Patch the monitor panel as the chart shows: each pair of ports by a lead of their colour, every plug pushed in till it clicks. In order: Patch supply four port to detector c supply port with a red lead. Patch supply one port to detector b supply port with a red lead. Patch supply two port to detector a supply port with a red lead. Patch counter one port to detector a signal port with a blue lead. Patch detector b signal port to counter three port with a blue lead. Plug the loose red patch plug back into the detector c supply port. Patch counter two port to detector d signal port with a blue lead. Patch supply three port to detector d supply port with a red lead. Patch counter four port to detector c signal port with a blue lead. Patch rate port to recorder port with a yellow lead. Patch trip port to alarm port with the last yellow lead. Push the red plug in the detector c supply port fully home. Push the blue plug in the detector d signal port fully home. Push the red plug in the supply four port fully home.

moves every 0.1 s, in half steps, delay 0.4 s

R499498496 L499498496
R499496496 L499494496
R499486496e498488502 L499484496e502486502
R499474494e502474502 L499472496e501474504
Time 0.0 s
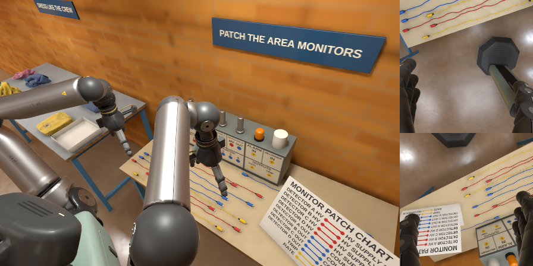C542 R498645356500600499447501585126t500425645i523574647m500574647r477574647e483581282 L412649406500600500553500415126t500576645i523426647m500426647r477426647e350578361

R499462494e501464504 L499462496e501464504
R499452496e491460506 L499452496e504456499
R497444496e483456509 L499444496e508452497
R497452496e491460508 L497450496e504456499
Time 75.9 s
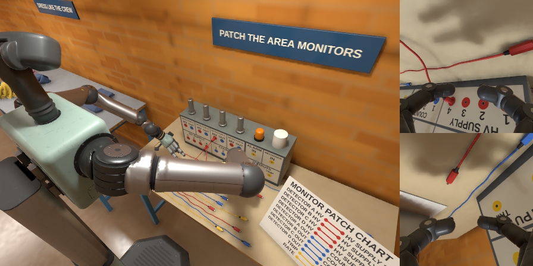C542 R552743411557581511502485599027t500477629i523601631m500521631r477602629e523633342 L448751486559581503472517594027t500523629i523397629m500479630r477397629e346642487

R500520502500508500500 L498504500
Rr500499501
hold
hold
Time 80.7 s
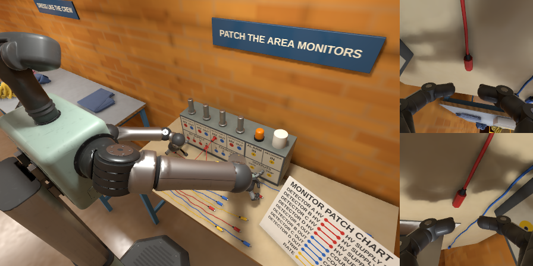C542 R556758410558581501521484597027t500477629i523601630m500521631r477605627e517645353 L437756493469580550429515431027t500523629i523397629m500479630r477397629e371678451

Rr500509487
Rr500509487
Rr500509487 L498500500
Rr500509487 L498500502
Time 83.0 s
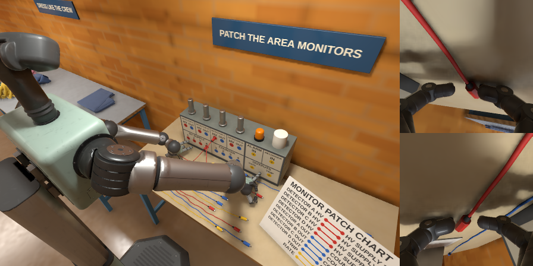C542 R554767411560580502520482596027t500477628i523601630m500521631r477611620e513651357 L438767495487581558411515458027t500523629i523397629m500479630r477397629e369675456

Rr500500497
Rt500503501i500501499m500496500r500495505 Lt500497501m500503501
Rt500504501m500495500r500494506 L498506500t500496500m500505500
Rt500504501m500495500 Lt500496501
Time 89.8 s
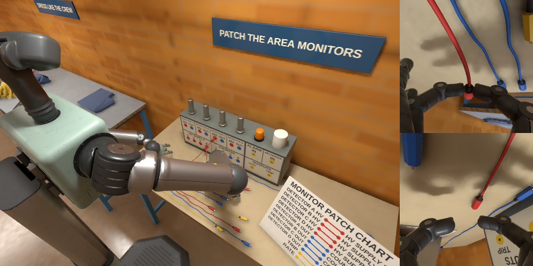C542 R531756417558582502511490599027t500477629i523602629m500521631r477602629e513651357 L412755485486582556408510463008t500517630i523423646m500491632r477423645e337679456

hold
hold
hold
hold
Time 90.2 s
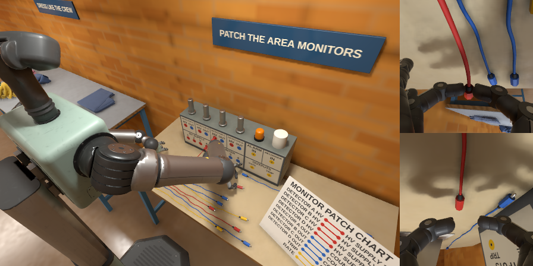C542 R529757426557582495521491597027t500477629i523602629m500521631r477602629e506655369 L406756489479582554412509453008t500517630i523423646m500491632r477423645e334680454

L500498498
L502496498
hold
hold
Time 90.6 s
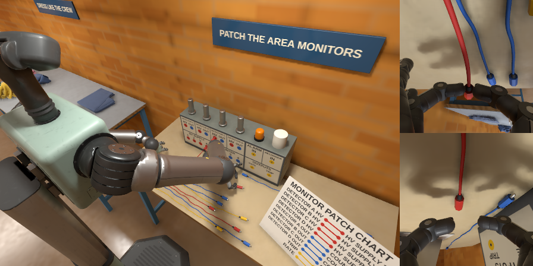C542 R529757426557582495521491597027t500477629i523602629m500521631r477602629e506655369 L406756489479582554412509453008t500517630i523423646m500491632r477423645e335680454

hold
hold
R502510498500494498500
R503524495500490498500
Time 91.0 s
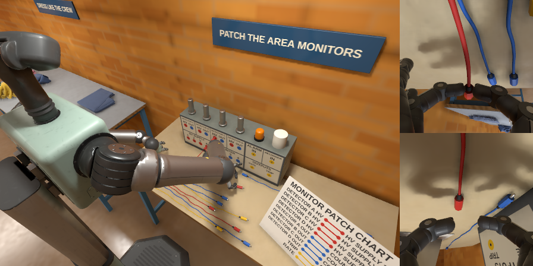C542 R529757426557582495520491597027t500477629i523602629m500521631r477602629e506655369 L406756489479582554412509453008t500517630i523423646m500491632r477423645e335681454

R503530493500490500500 Lt500490493m500514491
R503530495502492500500
R501526496
R498520498500498500500
R498516500
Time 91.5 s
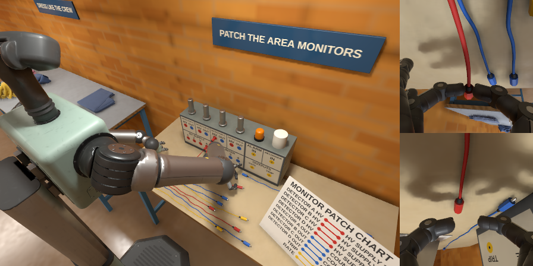C542 R529760426558581497517492598027t500477629i523602629m500521631r477602629e506656368 L406756489479582554412509453008t500517630i523423646m500491632r477423645e335681454

R498512498
R499508496
hold
hold
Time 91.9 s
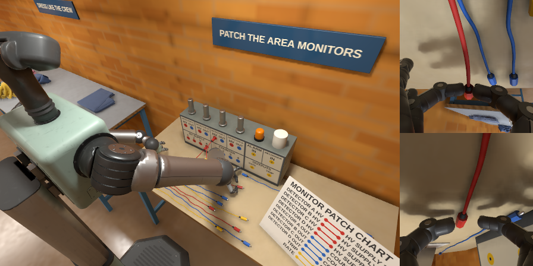C542 R530766426558581499513491599027t500477629i523602629m500521631r477602629e505657368 L406756489479582554412509453008t500517629i523423646m500491632r477423645e335681454

Rt500500501
Rm500498500
R498504498t500503501m500495500
R498506498t500504501m500495500
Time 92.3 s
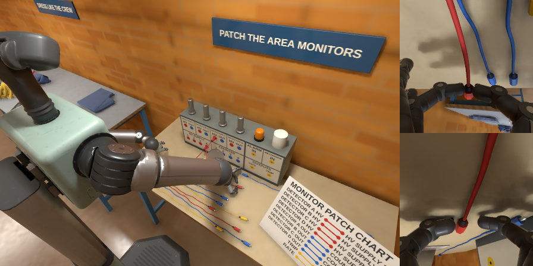C542 R530768426558581499513492599027t500477628i523603629m500521631r477602629e504658369 L406756489479582554412509453008t500517629i523423646m500491632r477423645e335681454

Rm500495500
R498506500m500495500
Rt500503501m500495500 L500500500
Rt500503501m500495500
Rt500504501m500495500
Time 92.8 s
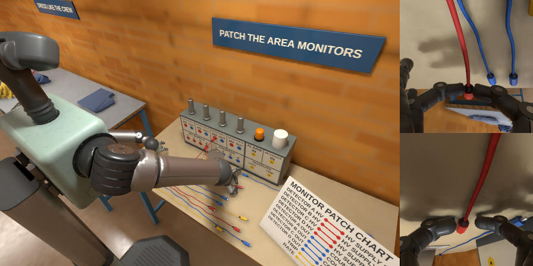C542 R530768425558581499513492599021t500479628i523603629m500517631r477602629e504658369 L406756489479582554412509453008t500517629i523423646m500491632r477423645e335681454

Rt500504501m500495500
Rt500504501m500495500
Rt500504501m500494500
Rt500501500m500498498r500500501
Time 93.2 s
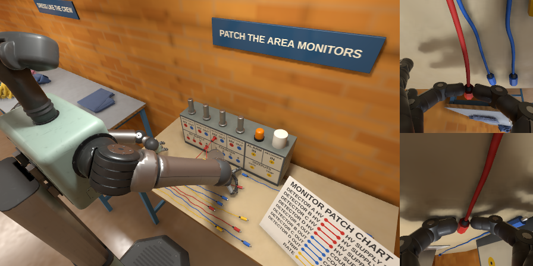C542 R530768425558581499513492599014t500480628i523603629m500512631r477602629e504658369 L406756489479582554412509453008t500517629i523423646m500491632r477423645e335680454

Rt500503499i500496504m500495496r500498502
Rt500505498i500494505m500492494r500494505
Ri500494505r500494505
Rt500508497i500494505m500489493r500494505
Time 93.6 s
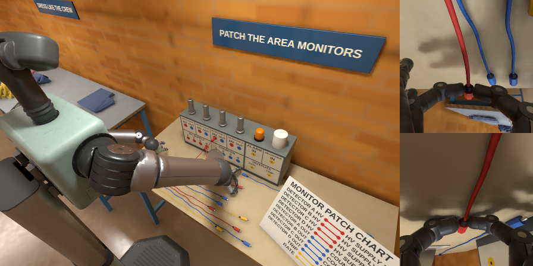C542 R530768425558581499513492599009t500482629i523603629m500508632r477603629e504658369 L406756489479582554412509453008t500517629i523423646m500491632r477423645e335681454

Rt500513494i500494505m500481487r500494505
Rt500519489m500474478r500493505
Rt500520488i500494505m500473477r500493505
Ri500494505m500472477r500493504 L500498498
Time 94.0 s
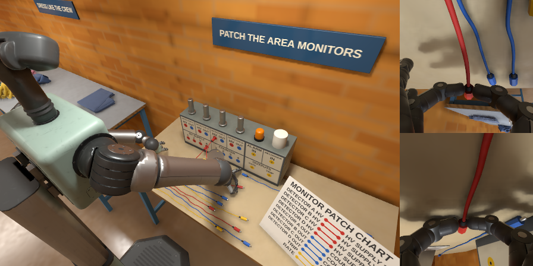C542 R530768426558581500513491599009t500481628i523601630m500508631r477598633e504658369 L406756489479582554412509453008t500517629i523423646m500491632r477423645e335681454

R498500498r500493504 L494494491500502500500
R498488498500500500500i500494505r500494504 L486488480500504500500
R495470497500498500500t500521487i500494505m500472476r500493504e514484498 L475486462500510500500
R493450495500496500500t500520486i500494505 L464486445500518500500
